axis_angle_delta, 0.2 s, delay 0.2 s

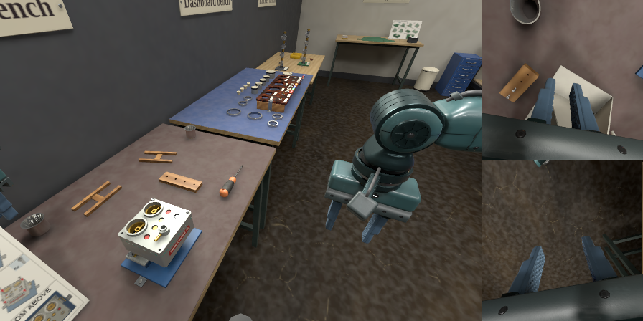R 351 -190 264, 0 1 -100, 43 90 1, 50. L 442 542 194, 0 -1 -100, -8 -100 1, 20. Base. Head 0 37. Camera 116 0 590, 80 0 -60, 0 -100 0

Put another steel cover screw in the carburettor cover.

left position: -6.0 8.4 -5.3; rotation: 0.63 0.02 -0.77 0.8
base: 0.0 0.0 0.0
